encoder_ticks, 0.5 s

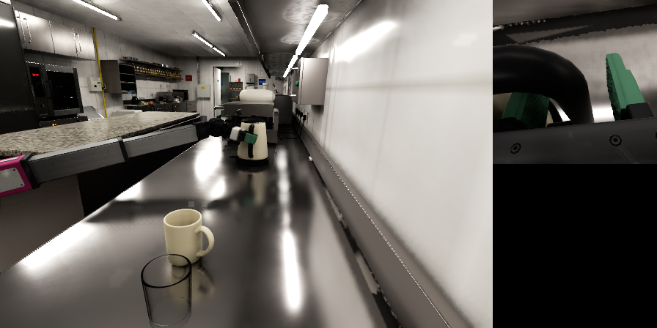R joints 9 99 269 271 -57 -44 55, 1117 -290 146, 68 -69 -26, -70 -71 6, 55. Camera 389 -1144 358, 60 75 -28, 78 -62 2
2148,3178,269,271,1401,1551,2674,55

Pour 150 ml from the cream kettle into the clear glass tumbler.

2148,3178,269,271,1402,1551,2674,0
